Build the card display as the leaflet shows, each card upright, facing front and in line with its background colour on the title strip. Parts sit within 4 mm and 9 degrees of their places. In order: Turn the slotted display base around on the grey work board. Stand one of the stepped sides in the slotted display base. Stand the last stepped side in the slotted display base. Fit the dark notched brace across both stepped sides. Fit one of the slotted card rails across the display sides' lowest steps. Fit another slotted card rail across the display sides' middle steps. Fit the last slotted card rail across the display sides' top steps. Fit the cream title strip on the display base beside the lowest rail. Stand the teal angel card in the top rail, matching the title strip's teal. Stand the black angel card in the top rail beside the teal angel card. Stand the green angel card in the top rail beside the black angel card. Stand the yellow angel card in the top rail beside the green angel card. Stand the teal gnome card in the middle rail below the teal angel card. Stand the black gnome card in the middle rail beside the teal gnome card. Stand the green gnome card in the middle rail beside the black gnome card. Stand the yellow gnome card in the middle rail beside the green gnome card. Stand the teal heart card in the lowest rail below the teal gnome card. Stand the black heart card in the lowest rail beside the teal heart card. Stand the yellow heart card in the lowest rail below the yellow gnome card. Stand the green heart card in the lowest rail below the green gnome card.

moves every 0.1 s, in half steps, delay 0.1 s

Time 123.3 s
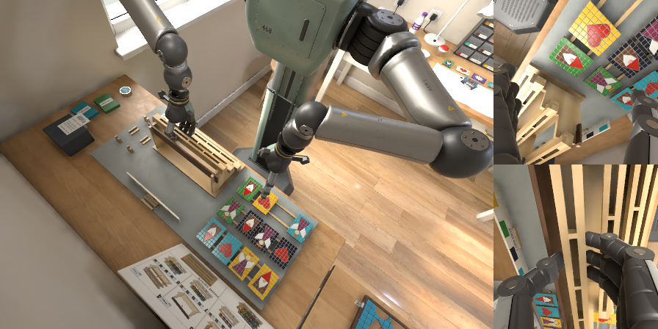C560 R461676379492599487560515578018t500481644i523517646m500517646r477516647e422574437 L535675345482598502494501400126t500576645i523426647m500426647r477426647e613587315

R500504500509500493500e503498492
R498508498518500486500
R498508498522500484500
R498504500513500489500
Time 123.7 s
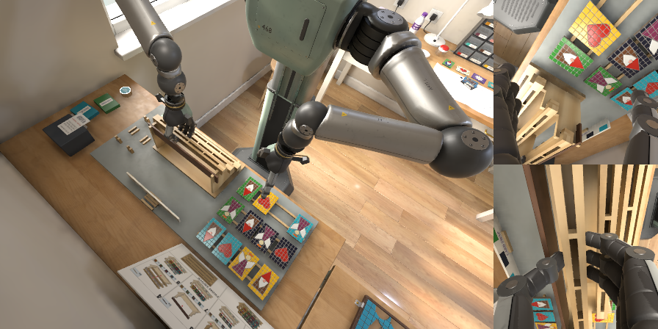C560 R460678379500600497561503579018t500481644i523517646m500517646r477516647e422574436 L535675345482598502494501400126t500576645i523426647m500426647r477426647e613587315

hold
hold
R500500502504500496500t500520491i500489496m500489496r500487495
R500502502507500493500t500507498i500496499m500496499r500496499
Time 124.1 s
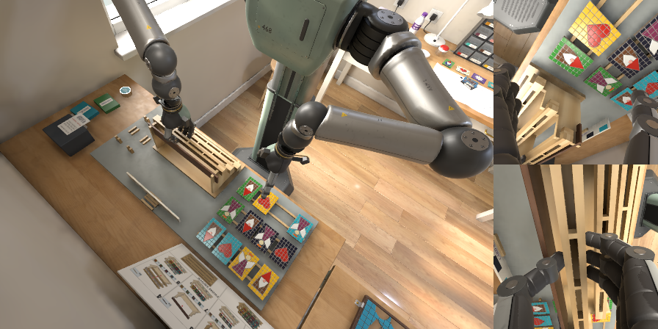C560 R460678379503600501561497579018t500481644i523517646m500517646r477516647e423575435 L535675345482598502494501400126t500576645i523426647m500426647r477426647e613587315

Rt500499500i500501500m500501500r500501500
hold
R502500504t500499500i500501500m500501500r500501500
R502498504t500498500i500501500m500501500r500501500
